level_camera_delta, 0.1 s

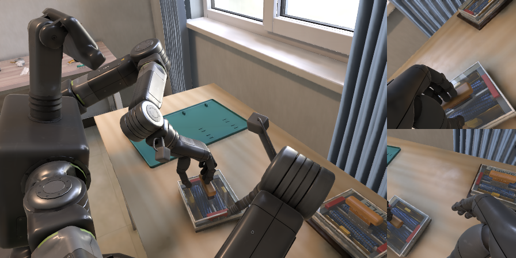R 83 435 413, -51 78 36, 80 28 52, 96, tips 15 -12 123, 21 106 124, 4 106 125, -13 107 122, -28 104 102. L -36 506 565, 0 100 0, -95 0 -31, 31, tips 15 -23 124, 21 -69 125, 4 -70 125, -13 -71 122, -27 -72 110. Base. Camera 600, -5 53 85, 100 9 0

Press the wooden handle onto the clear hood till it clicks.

R501500500 L501509501500500500499t500500500i500500500m500500500r500500500l500500500 B500500500
